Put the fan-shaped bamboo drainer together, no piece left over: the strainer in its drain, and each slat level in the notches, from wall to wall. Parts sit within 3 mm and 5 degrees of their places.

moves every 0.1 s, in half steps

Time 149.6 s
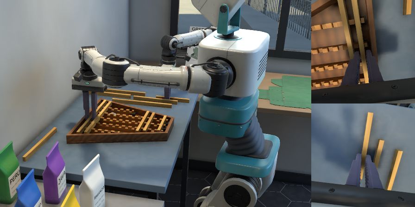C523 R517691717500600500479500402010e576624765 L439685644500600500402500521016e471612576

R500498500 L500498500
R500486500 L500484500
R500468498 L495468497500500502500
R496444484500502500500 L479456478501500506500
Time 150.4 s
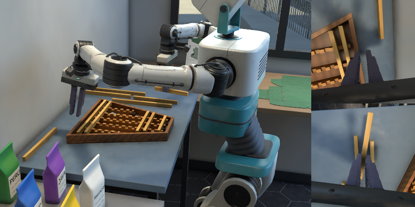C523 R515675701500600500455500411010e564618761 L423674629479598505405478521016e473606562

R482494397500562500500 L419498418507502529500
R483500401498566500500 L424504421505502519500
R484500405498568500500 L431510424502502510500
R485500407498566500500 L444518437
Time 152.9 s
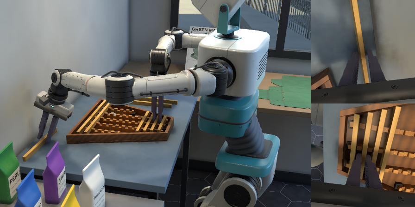C523 R505685643500600500402500521010e522619716 L400690607466594508409465522022e476616550

hold
hold
R500500500500500500510 L500500500500500500478
R500500500500500500506
hold
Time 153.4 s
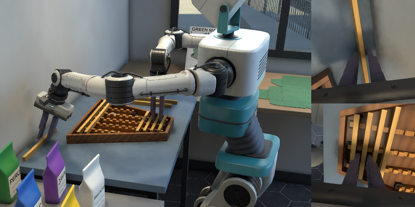C523 R505685643500600500402500521019e522619716 L400690607466594508409465522022e476616550

hold
hold
hold
R500492500e500502500 L500492500e499488502
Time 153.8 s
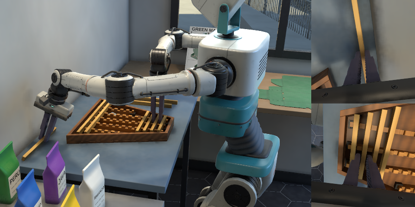C523 R505685643500600500402500521016e522619716 L400690607466594508409465522010e476616550

R500478500e500492502 L500476500
R499462515500504500500e503478514 L507452504
R497452542500514500500 L522430513
R496458573500522500500 L545430526
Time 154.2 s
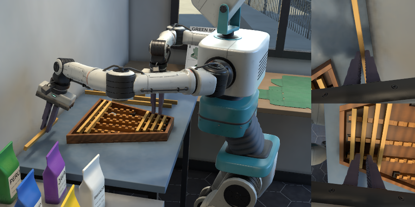C523 R505677649500600500404500528016e524616720 L403678610466594509409465522010e477611549

R493476596500530500500 L572448543500500498500
R494494608500536500500 L588474551
R495500610500540500500 L593490554499498496500
R492500609501542498500 L595498556498498492500
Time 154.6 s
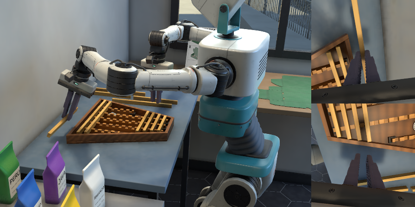C523 R503675672500600499416500554016e535615738 L423673621467594508408466521010e478607548

R492500609501542498500 L597502557497500488500
R493500610502544500500 L599504555496500482500e488482538
R495500610502546500500 L599502555495498479500
R495500610500546500500 L599500555495498477500
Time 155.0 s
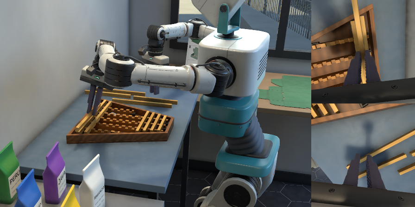C523 R502675697500600500439501579016e549616752 L444673633480598504404479521010e475604556

R493502610500546500500 L601504555494500475500
R492500609502546500500 L601504555494500475500
R492500609502546500500 L597506554497500478500
R493500610502544500500 L585512546498500482500
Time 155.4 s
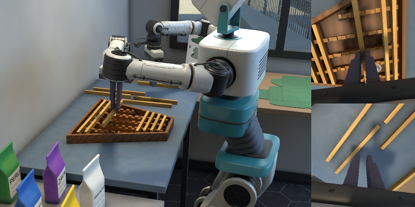C523 R501675721500600499470501595016e562616760 L466674645496600501402496521010e472604568

R493500610502544500500 L566520536
R492500609502542501500 L541524525499498496500
R494500608502540501500 L517522510
R494502608502538500500 L502516501
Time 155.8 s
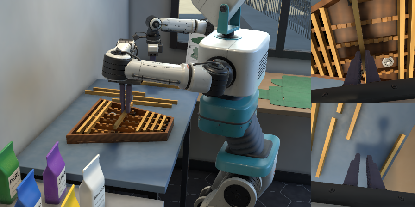C523 R499675745500600500502500600016e571617763 L473679649499600500402500521010e471606575

R492506607500536500500e515494505 L500508500e500502498
R493512592500528502500 Le500498500
R496520573502520501500
R497526548502512500500
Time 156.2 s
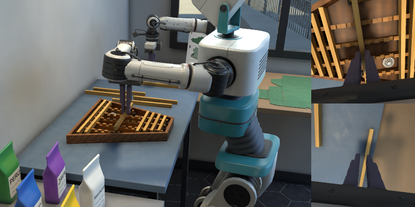C523 R498678764500600499521501598016e573617764 L474680649500600500402500521010e471606575

R497524523
R497516507
R500508500
hold
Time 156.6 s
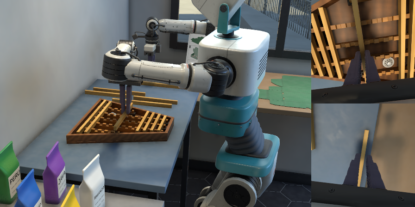C523 R498681766500600500522500598016e573618764 L473679649500600500402500521010e471606575

R500500500
hold
R500508500500500500510 L500504500
R500524498 L500508500
R500536500 L500512500
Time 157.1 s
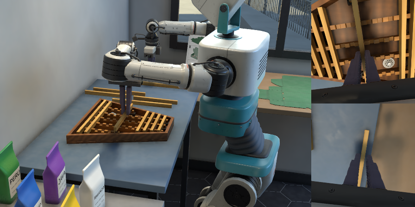C523 R498684766500600500522500598016e573619764 L473680649500600500402500521010e471607575

R500538500 L500516500
R500534500 L500518500
R500522500 L500516500
R500512500 L500510500
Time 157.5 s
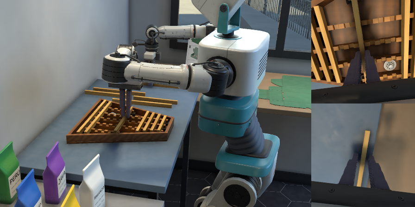C523 R498691766500600500522500598026e573621764 L473684649500600500402500521010e471608575

hold
hold
hold
R500500500500500500474 L500502500500500498510
L500502500500500498506
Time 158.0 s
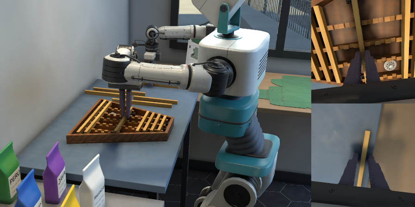C523 R498691766500600500522500598026e573622764 L473684649500600500402500521010e471609575

hold
hold
hold
hold
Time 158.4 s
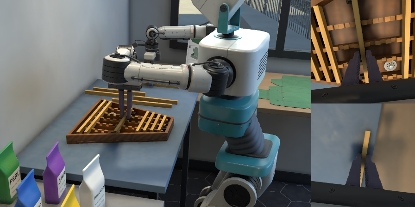C523 R498691766500600500522500598010e573622764 L473685649500600500402500521016e471609575

R500492500 L500490500
R500476500 L500478500
R496452491 L513464495
R490432474500502500500 L536456486
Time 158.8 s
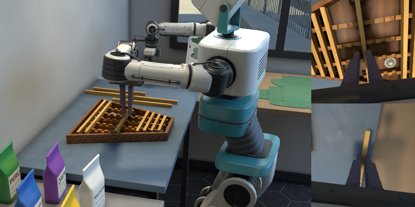C523 R498686765500600500522500598010e573620764 L475680649500600500402500521016e471607574

R480432449500512500500 L560462476
R470452423500526500500 L583480468500500500500e506478480
R461474404500538500500 L593494466
R458490399500544500500 L593500466
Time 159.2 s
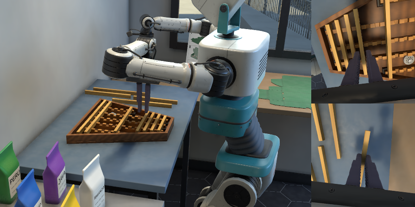C523 R490675747499600500543500590010e565616761 L494675642499600500402499521016e472602570

R458498399500546498500 L583504470
R458502399500548498500e441494466 L568508476
R458502399500550500500 L549510482
R458500399500552500500 L528512489
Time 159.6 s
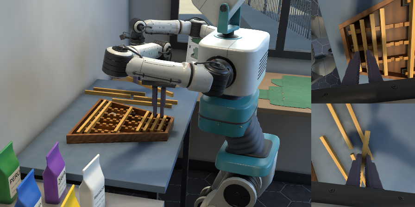C523 R481675724500600501573499568010e551615754 L507676637499600500402499521016e472601571

R458500397498554500500 L512510497
R458500397499554502500
R460500398500554502500 L500500500
R458500399500552500500
